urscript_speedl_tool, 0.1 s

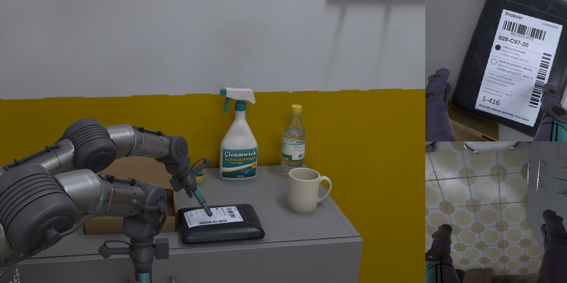R -103 575 776, 0 100 0, -16 0 99, 83, tips 0 -50 96, 8 49 97, -8 49 97. L -17 622 1195, 40 89 23, 42 5 -91, 83, tips 0 52 95, 8 -49 97, -8 -49 97. Camera 685, 1 36 93, 100 -2 0

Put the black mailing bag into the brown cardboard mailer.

speedl(in_tool([0.000, 0.000, 0.000, 0.00, 0.00, 0.00]), a=5) # right
rq_move(0) # right
set_thumb([0.000, 0.000, 0.000]) # right
set_index([0.000, 0.000, 0.000]) # right
set_middle([0.000, 0.000, 0.000]) # right
speedl(in_tool([0.057, 0.057, 0.003, -0.31, 0.21, 0.44]), a=5) # left
rq_move(0) # left
set_thumb([0.000, 0.031, -0.027]) # left
set_index([0.000, -0.034, -0.024]) # left
set_middle([0.000, -0.032, -0.025]) # left
